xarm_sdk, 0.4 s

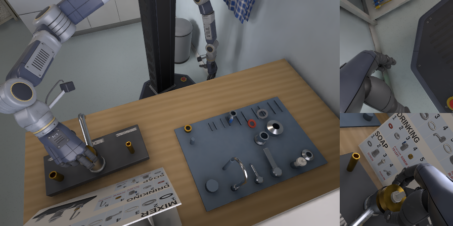R 421 -616 947, -1 -1 -100, 98 22 -1, 48, tips 14 16 124, 24 79 125, 6 79 125, -10 40 63, -21 39 57. L 82 239 436, -49 0 -87, -87 0 49, 96, tips 15 12 123, 21 -106 124, 4 -106 125, -13 -107 122, -28 -104 102. Base. Camera 719 -515 1505, -41 29 -86, 58 82 0
right.set_servo_cartesian([421.1, -616.4, 946.6, -179.4, 0.2, 102.7])
right.set_gripper_position(422)
right.move_thumb(14.2, 16.0, 124.1)
right.move_index(23.5, 78.8, 125.0)
right.move_middle(6.2, 78.6, 124.9)
right.move_ring(-9.6, 40.5, 63.0)
right.move_little(-20.9, 38.9, 56.9)
left.set_servo_cartesian([81.6, 239.1, 435.8, 150.8, 0.1, -90.0])
left.set_gripper_position(850)
left.move_thumb(15.0, 12.0, 123.1)
left.move_index(21.1, -105.7, 124.2)
left.move_middle(4.0, -106.2, 125.3)
left.move_ring(-12.6, -106.9, 121.5)
left.move_little(-28.2, -104.4, 102.2)
base.move(0.0, 0.0, 0.0)

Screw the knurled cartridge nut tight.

right.set_servo_cartesian([421.5, -615.2, 946.8, -179.8, 0.3, 62.2])
right.set_gripper_position(289)
right.move_thumb(16.4, 21.9, 124.2)
right.move_index(23.5, 74.7, 125.1)
right.move_middle(6.2, 73.6, 124.0)
right.move_ring(-9.5, 40.5, 58.1)
right.move_little(-20.8, 39.7, 53.2)
left.set_servo_cartesian([82.1, 239.4, 435.5, 150.8, 0.0, -90.0])
base.move(0.0, 0.1, 0.0)
